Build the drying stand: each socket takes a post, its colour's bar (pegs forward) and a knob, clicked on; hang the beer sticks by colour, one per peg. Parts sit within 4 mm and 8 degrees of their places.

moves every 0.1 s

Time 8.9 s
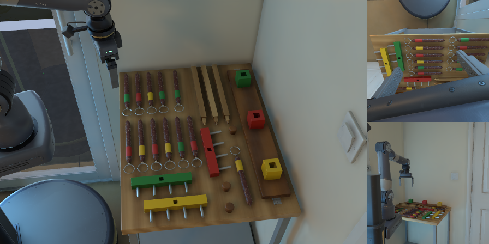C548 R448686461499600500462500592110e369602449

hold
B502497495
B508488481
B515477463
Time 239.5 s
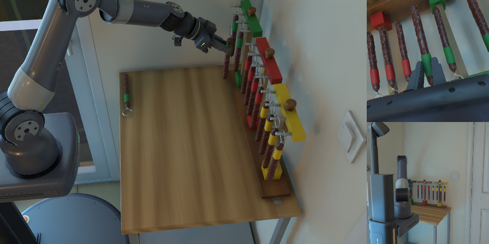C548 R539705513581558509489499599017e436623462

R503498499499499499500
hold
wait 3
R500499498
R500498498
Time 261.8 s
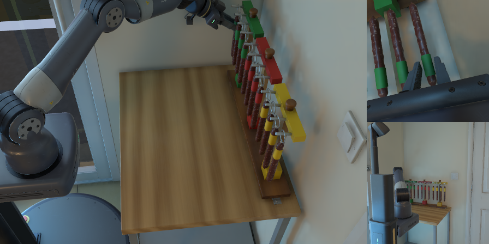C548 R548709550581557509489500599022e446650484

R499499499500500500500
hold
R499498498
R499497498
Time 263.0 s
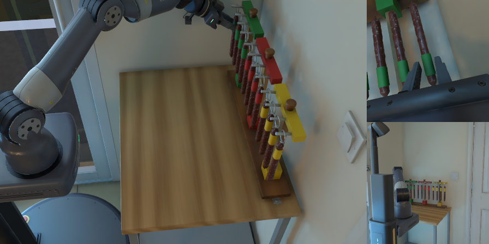C548 R547708549581558509489500599029e445649484

R499499499
hold
hold
R487491496
R474483492500500500540
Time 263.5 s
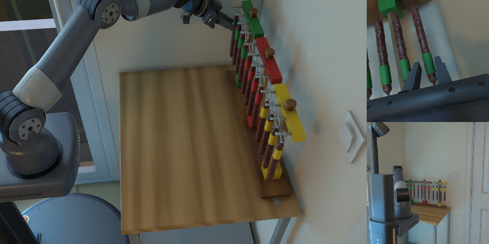C548 R544706549581558509489500599029e444647484

R468481482501500500540
R468487471500500500540
R469490465500500500540
R470492463500500500540
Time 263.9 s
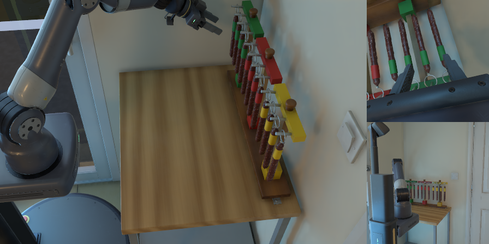C548 R530701536581557510488500599065e434630475

R471494464500500500540
R473495468500501500540
R476496477500501501532
R481497487
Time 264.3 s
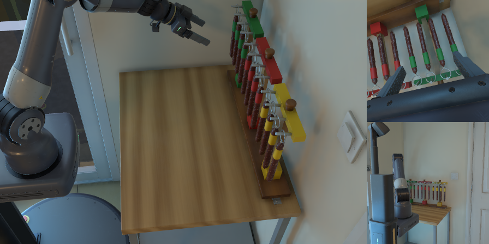C548 R519699525581558509489500599101e426619466

R489499495
hold
hold
R500499498
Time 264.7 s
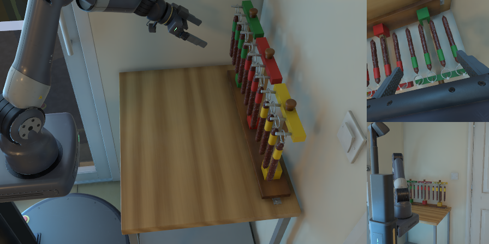C548 R517699525581558509489500599110e424618465

hold
hold
hold
hold
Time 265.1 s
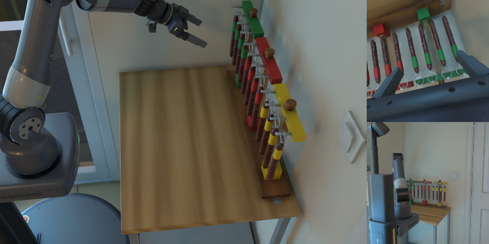C548 R517699524581558509489500599110e424618465

hold
hold
hold
hold
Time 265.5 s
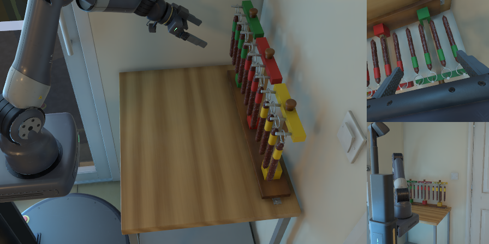C548 R517699524581558509489500599110e424618465

done
